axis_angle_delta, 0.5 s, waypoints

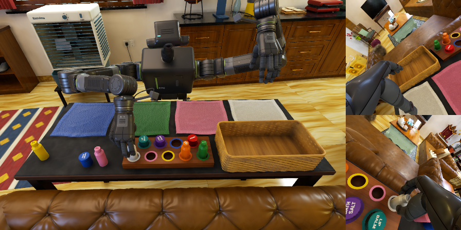R 659 -128 76, 0 -1 -100, 100 -1 0, 24, tips 15 26 124, 24 65 125, 6 66 125, -10 43 56, -22 42 51. L 457 342 258, 0 0 -100, -100 1 0, 96, tips 15 12 123, 21 -106 124, 4 -106 125, -13 -107 122, -28 -104 102. Base. Camera 1077 21 572, -77 0 -64, 1 100 -2

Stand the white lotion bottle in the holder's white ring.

right position: 0.0 0.0 -0.3; rotation: 0.89 0.36 0.28 0.1; gripper: 1.0; thumb: 0.1 1.4 -0.4; index: -0.1 -0.7 -0.2; middle: 0.0 -0.7 -0.3; ring: 0.0 -0.1 0.1; little: 0.1 -0.1 0.1
left position: 0.0 0.0 0.0
base: 0.0 0.0 0.0
